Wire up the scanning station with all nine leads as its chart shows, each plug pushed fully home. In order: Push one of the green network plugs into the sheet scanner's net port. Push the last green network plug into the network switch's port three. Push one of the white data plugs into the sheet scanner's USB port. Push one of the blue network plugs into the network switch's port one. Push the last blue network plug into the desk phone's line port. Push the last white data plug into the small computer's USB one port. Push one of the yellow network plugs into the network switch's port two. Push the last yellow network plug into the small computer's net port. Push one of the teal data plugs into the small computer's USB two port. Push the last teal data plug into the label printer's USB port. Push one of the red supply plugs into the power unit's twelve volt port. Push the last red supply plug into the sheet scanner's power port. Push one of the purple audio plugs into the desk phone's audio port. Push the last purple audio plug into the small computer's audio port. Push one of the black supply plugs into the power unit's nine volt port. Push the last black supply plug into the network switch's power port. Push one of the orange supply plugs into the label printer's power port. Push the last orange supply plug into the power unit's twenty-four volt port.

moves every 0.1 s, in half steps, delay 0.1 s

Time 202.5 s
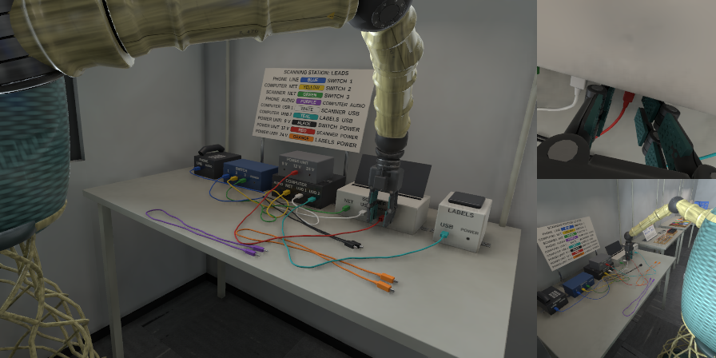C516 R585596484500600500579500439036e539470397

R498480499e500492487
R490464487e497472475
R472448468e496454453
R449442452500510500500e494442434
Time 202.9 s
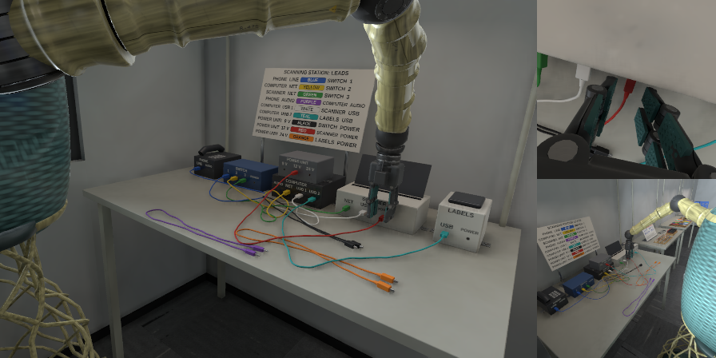C516 R584591481500600500579500439036e539467394

R422450443500522500500e489436430
R404466444500536500500e484434439
R392482450499546502500e482438455
R388492454498552503500e481444472
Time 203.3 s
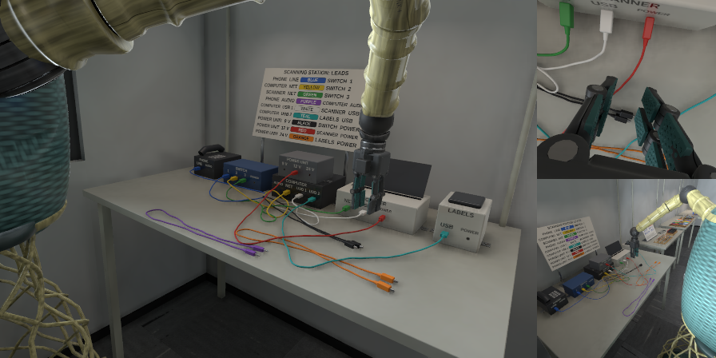C516 R566582470501600501566500425036e536453379

R386498458498554503500e480446484
R384500459499556502500e478446493
R384500459499556502500e476444501
R384498459499556502500e473442512
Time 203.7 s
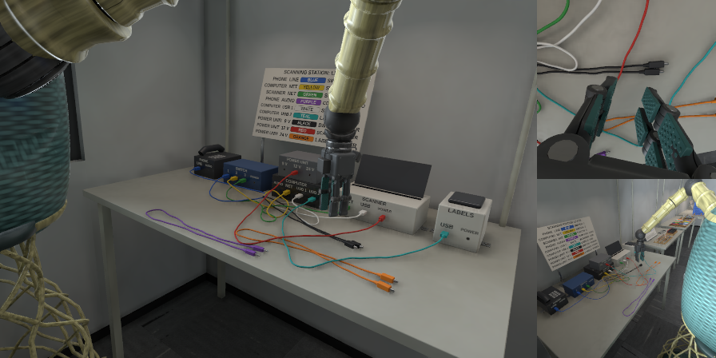C516 R542581461501600501531500405036e532441375

R384498459499556502500e469442519
R386500458500556503500e468444528
R387502459500554503500e466446537
R396502463498550503500e468454544
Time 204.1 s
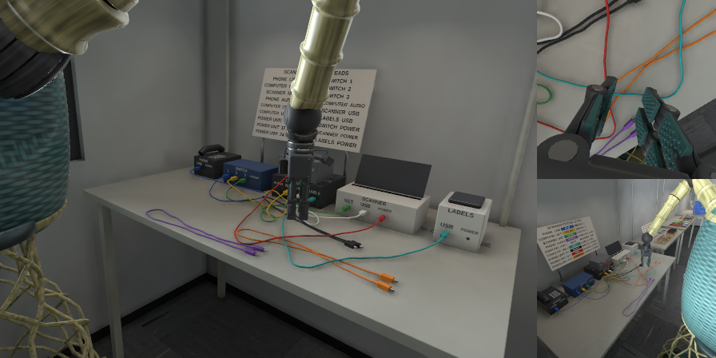C516 R518581452501600501489501401036e525428379

R408502468498544503500e474464543
R424506473499536502500e480476538
R441510478499528502500
R458514485499520502500
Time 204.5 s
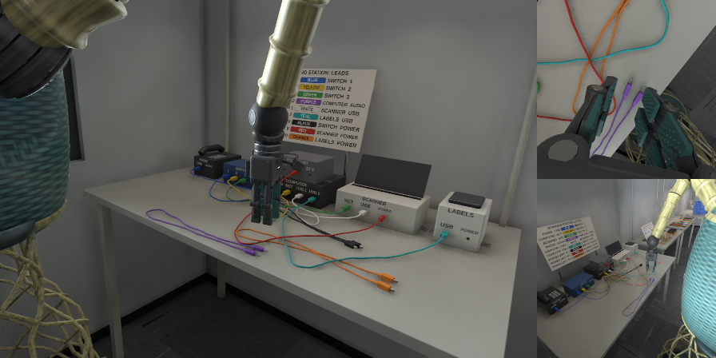C516 R500582445501600500460500408036e519419388

R478514493502510501500
R491512498
hold
hold
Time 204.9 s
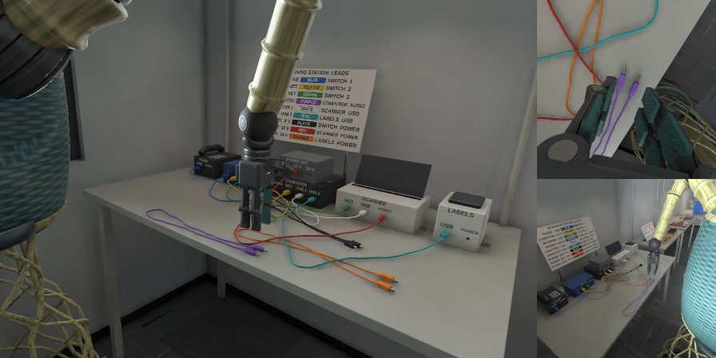C516 R495584444500600500454501411036e518420393

hold
hold
R499510504500500500488
R497524510
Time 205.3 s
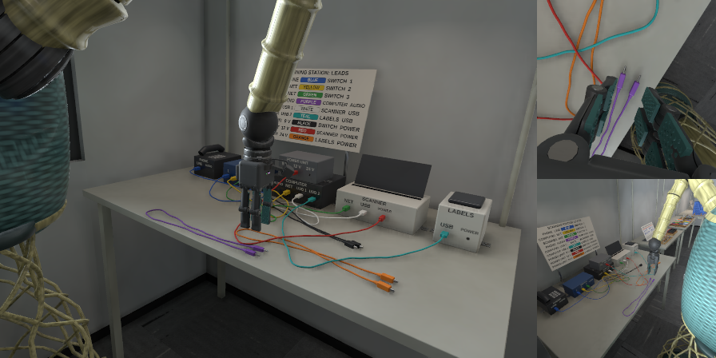C516 R495584444500600501454501411036e518420393

R494538521
R493548525
R493548518
R495540509500500500500
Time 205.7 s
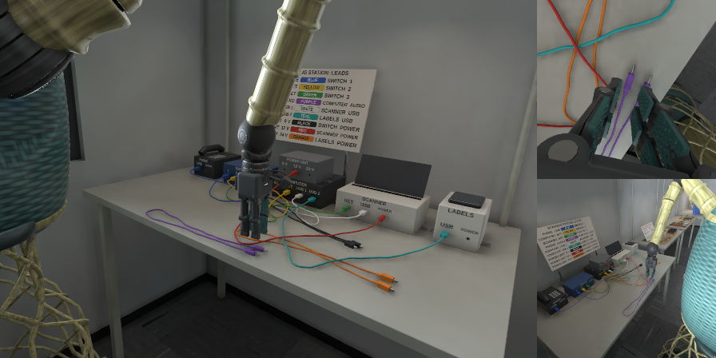C516 R494593448500600500454500411024e521426401

R498534503
R499530502
R500524500
R500516500
